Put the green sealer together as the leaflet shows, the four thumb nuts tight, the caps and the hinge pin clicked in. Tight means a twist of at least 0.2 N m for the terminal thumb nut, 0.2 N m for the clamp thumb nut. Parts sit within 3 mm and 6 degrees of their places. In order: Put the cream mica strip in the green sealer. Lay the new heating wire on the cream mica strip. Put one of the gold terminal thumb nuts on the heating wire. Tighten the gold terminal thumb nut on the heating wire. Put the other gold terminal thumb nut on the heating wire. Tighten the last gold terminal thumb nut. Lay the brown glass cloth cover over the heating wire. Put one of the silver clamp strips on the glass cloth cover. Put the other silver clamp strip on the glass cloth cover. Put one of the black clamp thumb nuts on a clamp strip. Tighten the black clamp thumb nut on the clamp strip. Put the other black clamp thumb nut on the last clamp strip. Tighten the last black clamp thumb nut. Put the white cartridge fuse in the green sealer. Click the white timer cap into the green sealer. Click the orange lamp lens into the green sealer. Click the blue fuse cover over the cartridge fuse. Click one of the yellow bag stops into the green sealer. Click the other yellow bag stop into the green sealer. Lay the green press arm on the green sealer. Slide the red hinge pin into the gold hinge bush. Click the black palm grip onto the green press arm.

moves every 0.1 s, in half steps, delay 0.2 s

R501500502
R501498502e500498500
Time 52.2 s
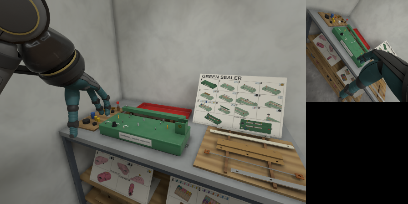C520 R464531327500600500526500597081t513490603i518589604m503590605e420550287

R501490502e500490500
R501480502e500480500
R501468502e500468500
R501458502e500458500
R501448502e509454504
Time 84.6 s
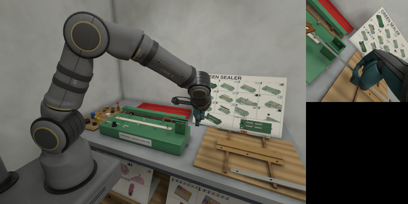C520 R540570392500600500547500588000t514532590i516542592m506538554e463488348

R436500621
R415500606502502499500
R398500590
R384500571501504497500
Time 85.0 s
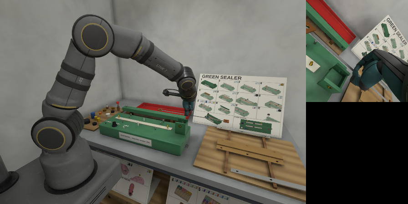C520 R533570413500600500548500588000t514532590i516542592m506538554e461488355

R374500555
R368500541
R364500531
R363500525
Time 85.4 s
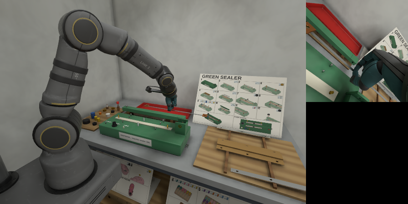C520 R515570427501600500550499587000t515532590i516542592m506538554e452485358

R365504521499502503500
R378520518
R397540516498502501500
R430560512
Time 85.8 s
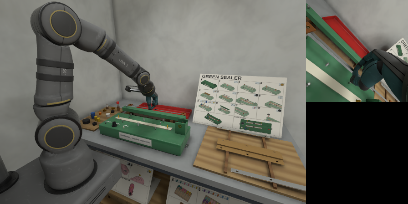C520 R493570432501600500550499587000t515532590i516542592m506538554e439482356

R461566510
R483552506501500502500
hold
hold
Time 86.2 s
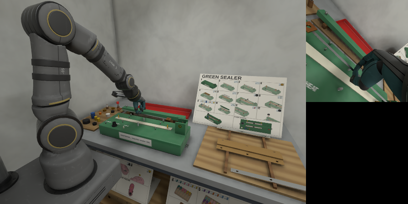C520 R479578434502600499551500586000t515532590i516542592m506538554e438482357

hold
hold
hold
hold
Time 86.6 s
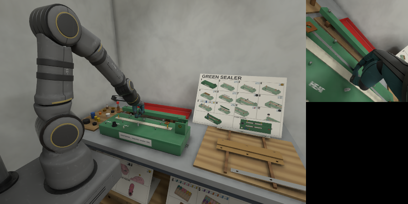C520 R478581434501600500551500586000t515532590i516542592m506538554e439482359

R500502500499496498500
R499504498499490498500
R499506498
R501508497
R500510500
R500510500
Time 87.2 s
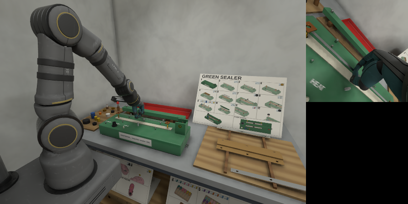C520 R478582434502600499547500588000t515532590i516542592m506538554e440482359

R500510500
R502510499
R501510502
R501510502
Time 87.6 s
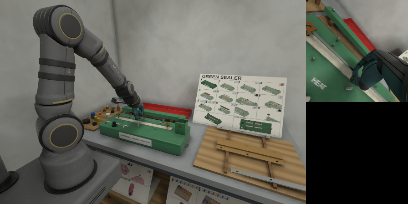C520 R477584434501600499547500588000t515532590i516542592m506538554e441482360

R501508502
hold
hold
hold
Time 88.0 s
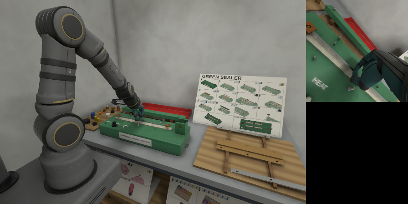C520 R478585434501600499547500588000t515532590i516542592m506538554e441483361

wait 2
R500508500
R500514500
R500516500
hold
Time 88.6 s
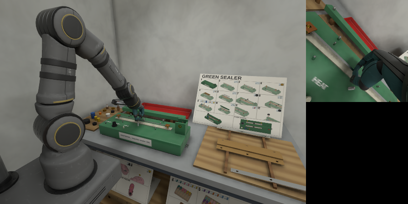C520 R478586434502600499547500588000t515532590i516542592m506538554e441483362

hold
hold
hold
hold
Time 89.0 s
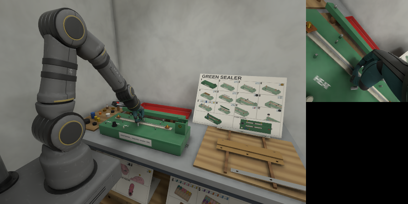C520 R477588434502600499547500588000t515532590i516542592m506538554e441483363

Rt500501499i500499499m500500502
Rt500496500i499506500m500499505
Rt500493501i499511500m500499504
Rt500492501i499512500m500499506
Rt500494500i499507500
Rt500498500
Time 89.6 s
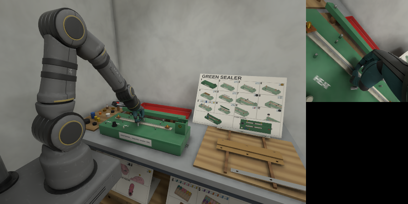C520 R477588434502600499547500588000t515530590i515547592m506537558e441483363

hold
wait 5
R501496502
R501492502
R501476502
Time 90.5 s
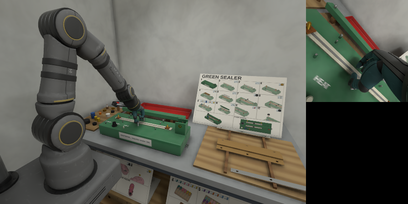C520 R477588434502600499547500588008t515525591i515554592m506536562e441483363

R502458499
R502456499
hold
hold
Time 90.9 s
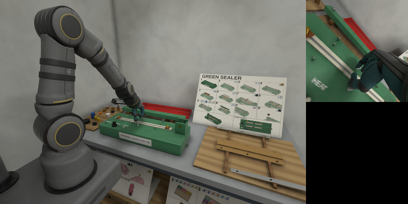C520 R478584434502600499547500588008t515525591i515554592m506536562e440483361

hold
hold
hold
Rt500499501i500501502m499500501
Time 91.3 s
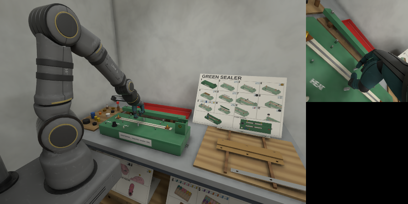C520 R477581434502600499547500588008t515525591i515554592m506536562e439482358

Rt500493508i500509510m499501512
Rt500480513i500521513m498510529
Rt499472512i504527511m499536540
Rt499473505i504525503m500547531
Rt498483500i505514499m502543515
Rt499491498i503506498m502525502
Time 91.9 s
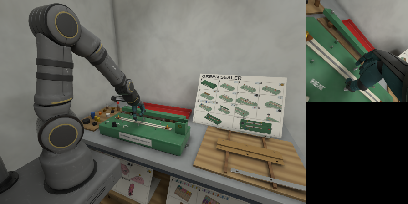C520 R477581434502600499547500588039t515508603i515574605m504545590e439482358

Rm501511499
hold
Rm500502500
Rt500499500
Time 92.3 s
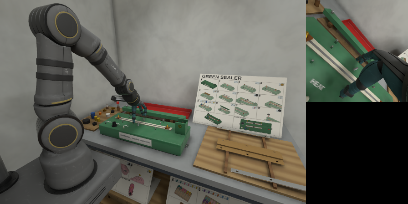C520 R477581434502600499547500588081t513491603i519586605m505588605e439482358

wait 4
R483498527500494500500t500511501i500496500m500494500
R465496554500488500500t500516501i500491500m500488500
R444496585498482501500t500516501i501491500m500488500
R430496601498480501500t500513500m500488500
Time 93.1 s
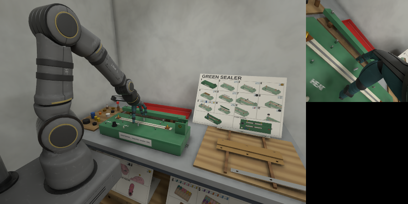C520 R477581434502600499547500588081t513491604i519585606m505589605e439482359

R424496610501480502500t500513500i500494499m500488500
R422494613501478502500t500506500i500491499m500488500
R422494613501478502500t500505500i500490499m500489500
R422494613501478502500t500503500i500496500m500495500
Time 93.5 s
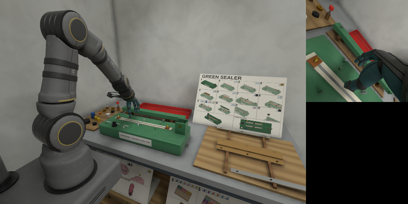C520 R467580450501600499537501593052t513510604i520574606m505573605e441484367

R422494613503478501500i500495500m500497500
R422494613503478501500t500502500i500498500
R422494613503478501500m500499500
R422494613501478502500t500501500i500499500m500499500
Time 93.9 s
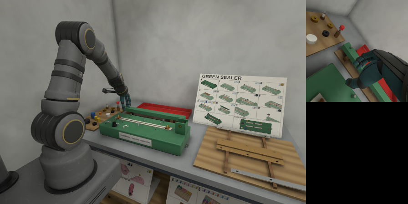C520 R454580469501600499525501597038t513515604i520566605m505564605e442489378

R422494613501478502500t500506499i500497500m500497499
R423494615503478501500t500501500i500499500m500499500
R423494615503478501500
R423496612503478501500
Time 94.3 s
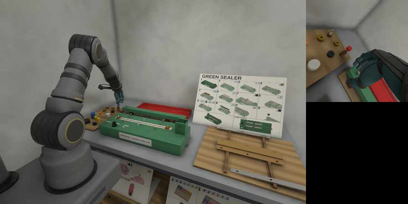C520 R441579487500600499513501599034t513517604i520563605m505562605e443498391

R431514603503480501500t500498500m500501500
R443534586503482501500
R463556558
R480564533
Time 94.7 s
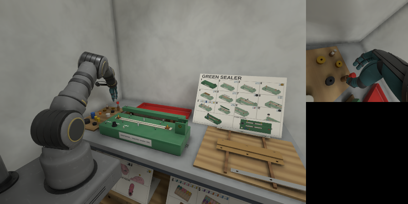C520 R428579506500600499501501600033t513517604i520563605m505562605e440513404

R494550513
R500528504501498502500
hold
R502500499
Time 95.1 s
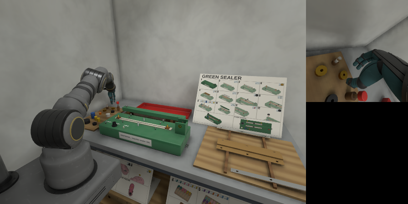C520 R423588514500600500496500600035t513516604i520563605m505563605e436528411

hold
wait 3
R502498496
hold
hold
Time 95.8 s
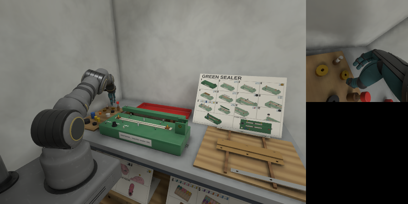C520 R423589514500600500495500600035t513516604i520563605m505563605e436528411

hold
hold
R500518500502500499500
R498538501
R498552501
